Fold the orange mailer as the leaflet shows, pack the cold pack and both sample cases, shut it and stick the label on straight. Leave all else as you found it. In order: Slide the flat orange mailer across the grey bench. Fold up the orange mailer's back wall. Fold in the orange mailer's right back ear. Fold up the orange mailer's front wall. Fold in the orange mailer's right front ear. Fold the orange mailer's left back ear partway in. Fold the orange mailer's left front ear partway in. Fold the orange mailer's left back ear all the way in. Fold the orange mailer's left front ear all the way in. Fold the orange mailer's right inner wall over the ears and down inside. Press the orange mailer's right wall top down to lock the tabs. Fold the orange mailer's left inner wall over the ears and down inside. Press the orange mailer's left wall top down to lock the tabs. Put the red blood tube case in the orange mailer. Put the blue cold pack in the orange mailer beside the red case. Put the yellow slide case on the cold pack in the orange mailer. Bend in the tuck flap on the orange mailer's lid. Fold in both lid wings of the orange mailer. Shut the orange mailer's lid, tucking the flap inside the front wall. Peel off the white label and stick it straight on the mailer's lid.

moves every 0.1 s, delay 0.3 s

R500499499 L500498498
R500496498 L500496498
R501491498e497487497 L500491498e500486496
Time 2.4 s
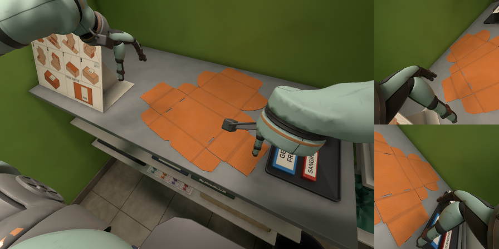C552 R536585308500600500543500590081t513490603i518589604m503590605e594519265 L456564353500600500457500410081t513510603i518411604m503410605e381533296 E526545

R501485498501500500500e494476494 L500484497501500500500e500471493
R500479497e493471493 L499479496e501457489
R499476497e493470492 L499475495e505442484
R500472498e494469491 L499472496e511432480
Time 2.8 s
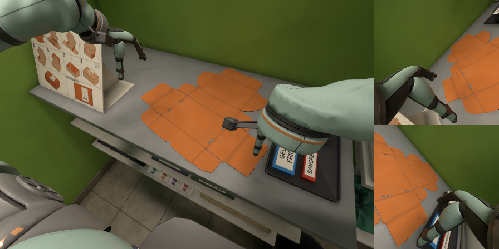C552 R536584308500600500543500590081t513490603i518589604m503590605e594518264 L456563353500600500457500410081t513510603i518411604m503410605e382532296 E526545

R501474499e495473492 L499474499e512440483
R502479499e496477494 L500478500e510453488
R501481500e496478495 L500480499e509462492
R500481500e496479496 L500480499e507468494
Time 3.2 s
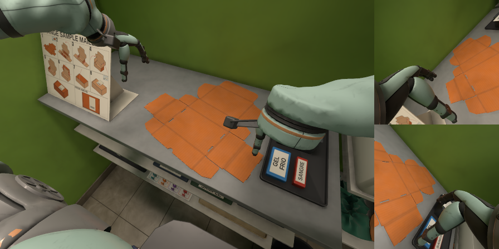C550 R538584312500600501544499590081t513490603i518589604m503590605e593514265 L458562358500600501456501410081t513510603i518411604m503410605e387519295 E526545

R500481499e496480496 L500481498e506471496
R501482498e497480497 L500481498e506471497
R501479498e497478496 L501479498e507470497
R501480499e496478497 L501480498e507471498
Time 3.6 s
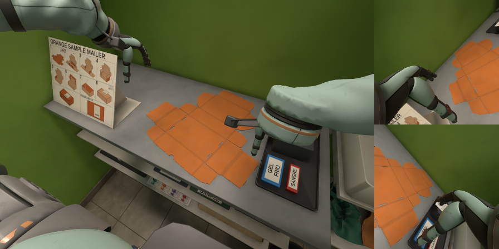C548 R540585316500600500544500590081t513490603i518589604m503590605e593513266 L460563361500600500456500410081t513510603i518411604m503410605e392510294 E526545

R501480499e496478497 L501479499e506472498
R500479499e496477497 L501478499e506473498
R500480499e496478498 L500480499e505475499
R501480499e497479498 L500481499e505475499
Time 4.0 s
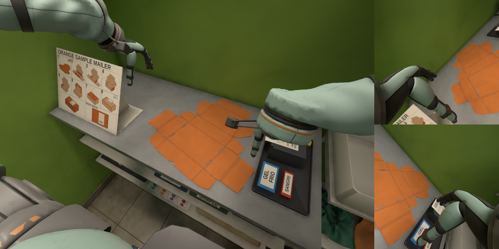C547 R542586319500600500544500590081t513490603i518589604m503590605e593513267 L462565364500600500456500410081t513510603i518411604m503410605e396507295 E526545

R501480498e497478498 L500480498e505475499
R501483498e496479500 L501482498500500500500e505476500
R501488499e496483501 L501488499e505479502
Re497491501 L501494499e504488502
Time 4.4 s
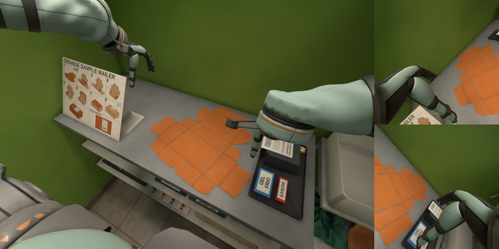C546 R543587321500600500544500590081t513490603i518589604m503590605e593512267 L463566367500600500456500410081t513510603i518411604m503410605e400505296 E526545

hold
hold
hold
R500497498500500500500
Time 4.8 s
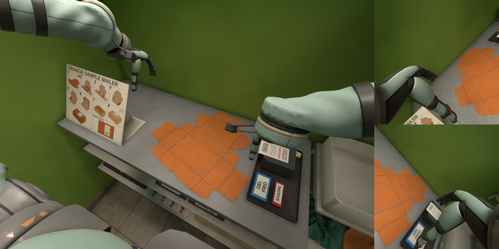C546 R543590322500600500544500590081t513490603i518589604m503590605e592511269 L463568368500600500456500410081t513510603i518411604m503410605e402503298 E526545

hold
R499499497499500501500
R497502495497501504500
R493505491495503509500e504504500
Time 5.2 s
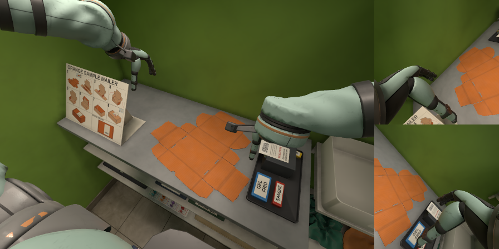C546 R543590322500600500544500590081t513490603i518589604m503590605e591511268 L463568368500600500456500410081t513510603i518411604m503410605e402503297 E526545

R488509486493504514500e505506500
R481511481489506518500e507511501
R475511477486509523500e510516501
R470508475484511529500e513518499
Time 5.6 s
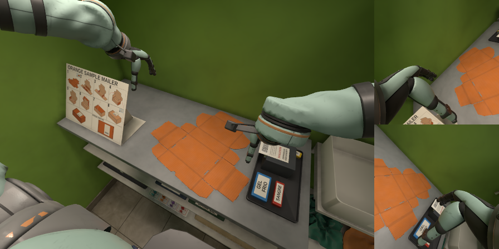C546 R540592319490599494546509588081t513490603i518589604m503590605e592512269 L463568368500600500456500410081t513510603i518411604m503410605e402503298 E526545

R465503473481514534500e515521498
R461495474479518537500e518525497
R460485478476522540500e519527495
R462475484473526543500e519528493
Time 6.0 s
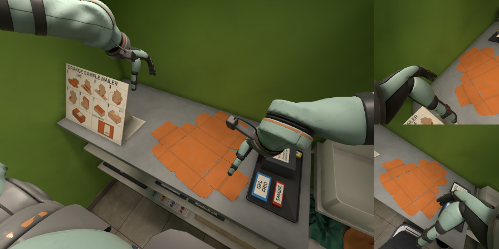C546 R527596309452585478547546575081t513490603i518589604m503590605e597518269 L463568368500600500456500410081t513510603i518411604m503410605e402503297 E526545

R467465494470530545500e520531491
R476458506468534546500e520533489
R490456517465537546500e521536487
R506458528462539546500e519537484
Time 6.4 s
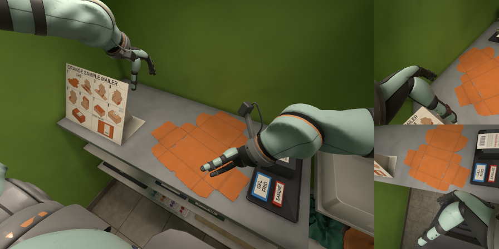C546 R508587301407531482524591534081t513490603i518589604m503590605e604529267 L463568368500600500456500410081t513510603i518411604m503410605e402503297 E526545

R522466538460541545500e519535481
R537480542458542542500
R550495542457542540500
R558512536456541538500
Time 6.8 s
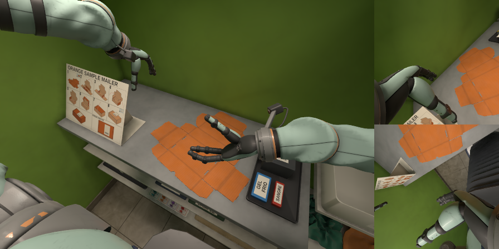C546 R506567313413470539461591484081t513490603i518589604m503590605e612542261 L463568368500600500456500410081t513510603i518411604m503410605e402502298 E526545

R562527527455540535500e511530476
R561539515456538531500e509527476
R557549502457535528500e508525475
R550552490459532525500e506522476
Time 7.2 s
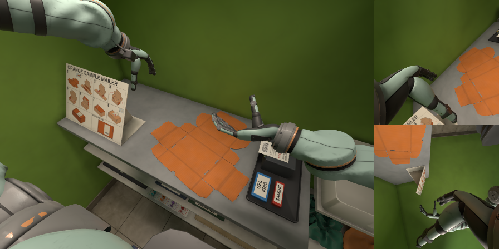C546 R530569333475483595409537483081t513490603i518589604m503590605e618556252 L463568368500600500456500410081t513510603i518411604m503410605e401503297 E526545

R542552480461529521500e505519478
R534548473464525518500e503516480
R526543469468522515500e503513481
R519535468472518512500e502509484
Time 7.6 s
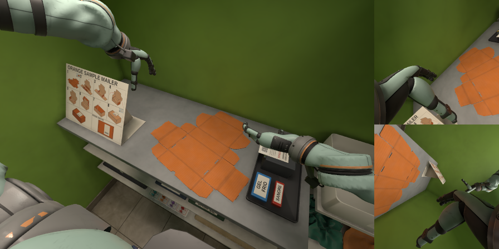C546 R555593332519545587403497523081t513490603i518589604m503590605e622566241 L463568368500600500456500410081t513510603i518411604m503410605e401503298 E526545

R513527470476514510500e502507487
R509520474480511508500e501506490
R506515480485508506500e500504493
R503508487491505503500e500502496
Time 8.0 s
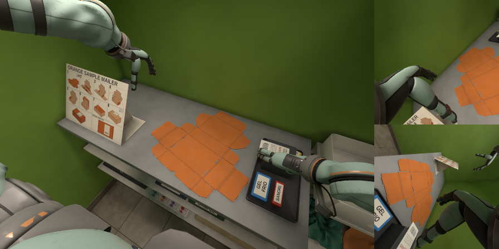C546 R565612318526583550415495553081t513490603i518589604m503590605e623572233 L463568368500600500456500410081t513510603i518411604m503410605e401503298 E526545

R501503492496502501500
hold
hold
R500498500500500500500
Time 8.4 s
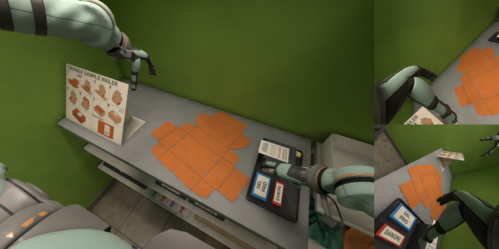C546 R568618311524592531422500562081t513490603i518589604m503590605e624574229 L463568368500600500456500410081t513510603i518411604m503410605e402503298 E526545

hold
R500499499 L499499499
L494500500
L484504501501501501500
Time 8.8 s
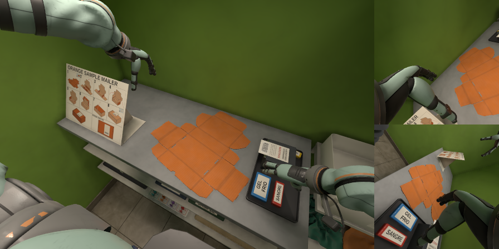C546 R568619310523593529422500562081t513490603i518589604m503590605e624574229 L463568368500600500456500410081t513510603i518411604m503410605e402503298 E526545

L475511501502503501500
L471519501502505502500
L473530500502507502500
L483542497501511502500e473551506
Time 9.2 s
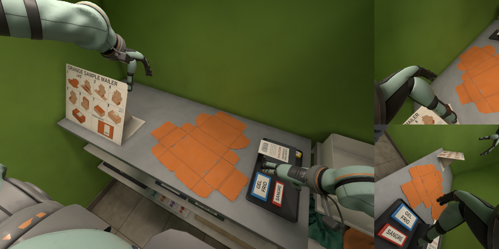C546 R567619310523593529422500562081t513490603i518589604m503590605e624574229 L458570369499600501455501411081t513510603i518411604m503410605e398505297 E526545

L500552492501517503500e478564513
L522557487501523503500e488571520
L547556481502529503500e503571528
L567551474505533503500e519566534
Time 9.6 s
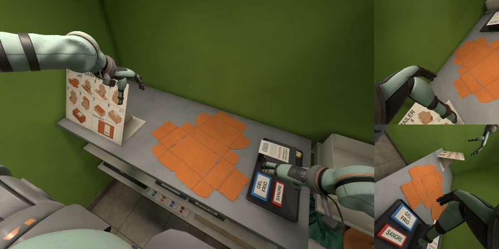C546 R568619310523593529422500562081t513490603i518589604m503590605e624574229 L450586369497600504442501418081t513510603i518411604m503410605e386523298 E526545

L581541467507536503500e532561537
L585528461510538502500e541549536
L581518456512537501500e547537533
L571510455512533501500e549526529
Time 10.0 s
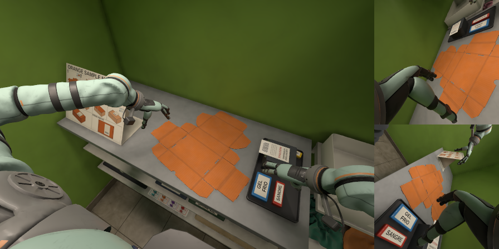C546 R568618310524593529422500562081t513490603i518589604m503590605e624574229 L473610360495599511412501453081t513510603i518411604m503410605e387554310 E526545

L557504460512528501500e543518522
L541501468510522500500e534512515
L524499478506514500500e522506509
L510499489e510503504
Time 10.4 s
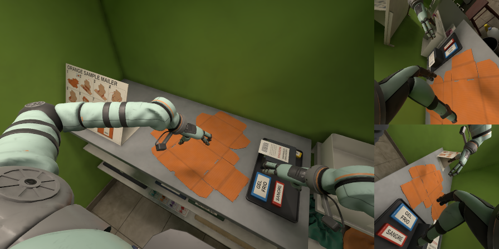C546 R567619310523593529422500562081t513490603i518589604m503590605e624574228 L506618342503595530400501505081t513510603i518411604m503410605e407571325 E526545

L502498497500501499500
hold
hold
L499499499500500500500
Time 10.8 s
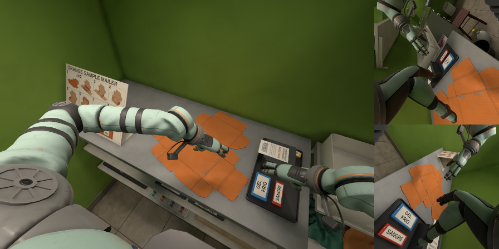C546 R567619310523593529422500562081t513490603i518589604m503590605e624574229 L516619335508593536403499523081t513510603i518411604m503410605e417575330 E526545

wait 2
L499498498
hold
L499498499
hold
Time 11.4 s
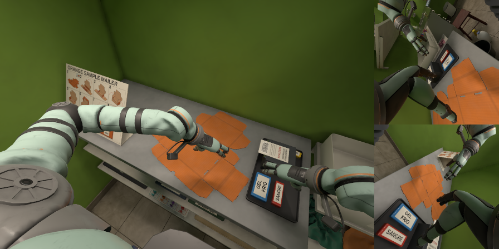C546 R568619310523593529422500562081t513490603i518589604m503590605e624574229 L516619335508593536403500523081t513510603i518411604m503410605e417575329 E526545

hold
B500501500
B497507499
B493519498
B488531496
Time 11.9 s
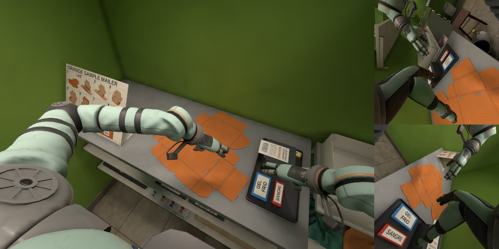C546 R568619310523593529422500562081t513490603i518589604m503590605e624574228 L516618335508593536403500523081t513510603i518411604m503410605e417575329 E526545

B484541495
B481549494
B479555493
B478557493
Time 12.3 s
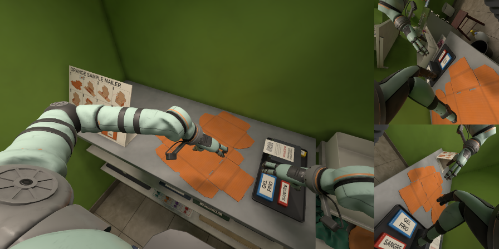C546 R566619310523593529422499562081t513490603i518589604m503590605e622574229 L514618335508593536403499523081t513510603i518411604m503410605e415574329 E526545

B479556493
B480553493
B482547494
B485538496
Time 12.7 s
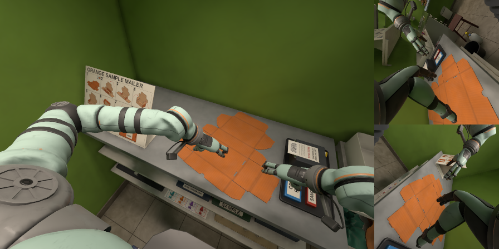C546 R568618310524593529422500562081t513490603i518589604m503590605e628574229 L516618335509593536403500523081t513510603i518411604m503410605e421575329 E526545

B490527497
B494515498
hold
hold
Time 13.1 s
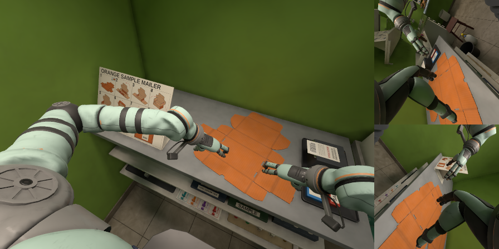C546 R569618310524593529422500562081t513490603i518589604m503590605e628574228 L517618335509593536403500523081t513510603i518411604m503410605e421575329 E526545

hold
hold
hold
hold
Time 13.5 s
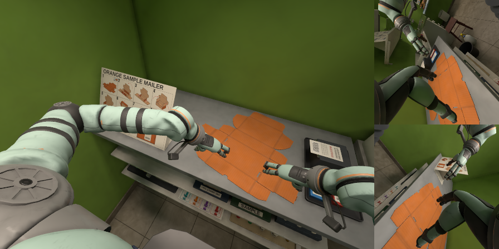C546 R568619310523593529422500562081t513490603i518589604m503590605e624574228 L516618335508593536403500523081t513510603i518411604m503410605e418575330 E526545

hold
hold
hold
E499501
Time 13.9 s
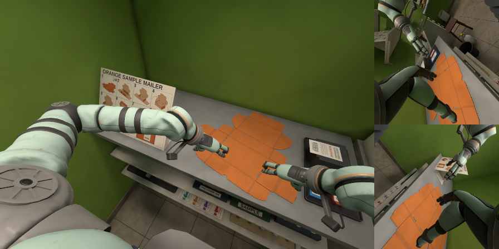C546 R568619310524593529422500562081t513490603i518589604m503590605e624574228 L516618335509593536403500523081t513510603i518411604m503410605e418575329 E526545

E483506
E455516
E426526
E411531
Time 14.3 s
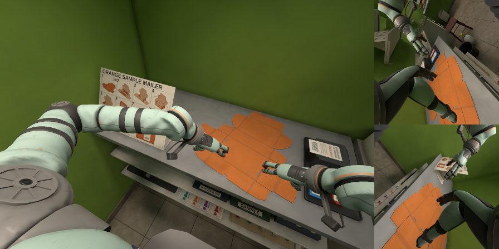C546 R567619310523593530422500562081t513490603i518589604m503590605e623574229 L515618335508593536403500522081t513510603i518411604m503410605e416575329 E526545

E418529
E444520
hold
hold
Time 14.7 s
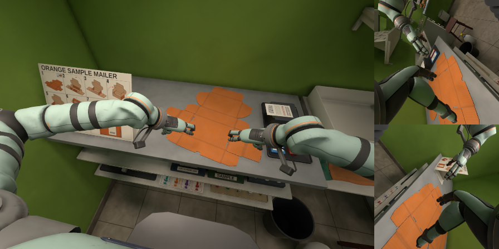C552 R540617329513593535407500536081t513490603i518589604m503590605e619572269 L483616337497593537400500492081t513510603i518411604m503410605e391573302 E508551

hold
hold
hold
hold
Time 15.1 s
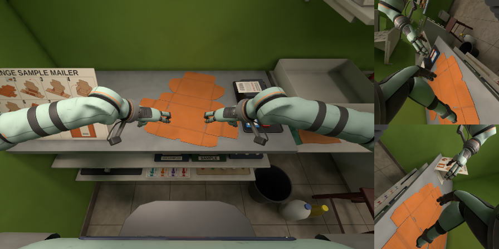C555 R526616335508593537402500522081t513490603i518589604m503590605e612571287 L468616335492593536403500478081t513510603i518411604m503410605e382572286 E500554

R496510514500504500500 L502508516500503500500
R491522530500507500500 L503518533500506500500
R489526537500508500500 L504521540500506500500
R489526537500508500500 L504521540500506500500
R490526536501508500500 L504521539501507500500
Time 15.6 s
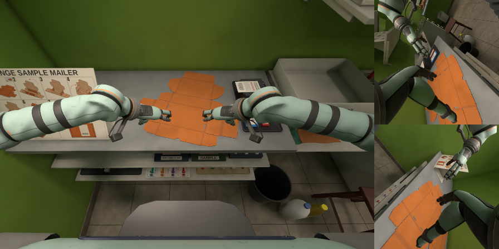C555 R525618338509593536403500524081t513490603i518589604m503590605e610573289 L469617338492593536402500479081t513510603i518411604m503410605e383572288 E500554

R490526534501508500500 L504520538501507500500
R490526533501508500500 L504519537501506500500
R491527533501508500500 L504519538501506500500
R496531528501506500500 L504521538501506500500
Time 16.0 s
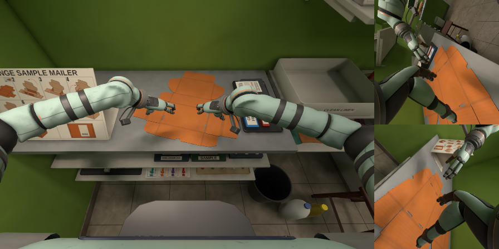C555 R520632356514593534407500537081t513490603i518589604m503590605e599581294 L471629357496593537400500491081t513510603i518411604m503410605e392575294 E500554

R500533521 L504523537501505500500
R502522511 L505529530501504500500
L505532521
L504520509
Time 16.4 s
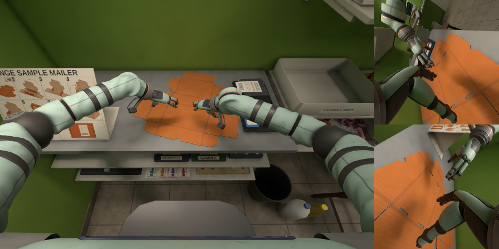C555 R517645369517593533411500546081t513490603i518589604m503590605e586588298 L472638375500593537400500500081t513510603i518411604m503410605e407580302 E500554

hold
hold
hold
L499499499
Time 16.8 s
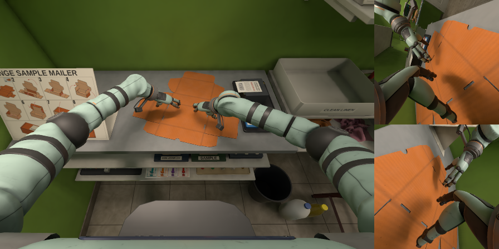C555 R517649371517593533411500546081t513490603i518589604m503590605e582589298 L474649382501593537400500503081t513510603i518411604m503410605e424585305 E500554

hold
R500498499
hold
hold
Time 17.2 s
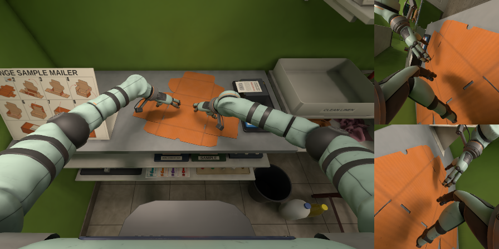C555 R517649371517593533411500546081t513490603i518589604m503590605e583589298 L474649383501593538400500503081t513510603i518411604m503410605e425585305 E500554

hold
R500508499 L499508499
R500517500 L499517499500501500500
R500516501 L500516498
R500511500 L500510498
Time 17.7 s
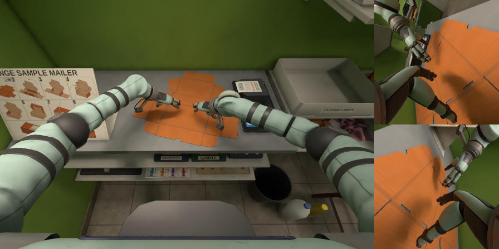C555 R517649371517593533411500546081t513490603i518589604m503590605e582589298 L474649383501593538400500503081t513510603i518411604m503410605e425585305 E500554

R500508498 L500507498
R500506497 L499506497
R500503493500499500500 L499502491500498500500
R500501488500497500500 L498501482500496501500
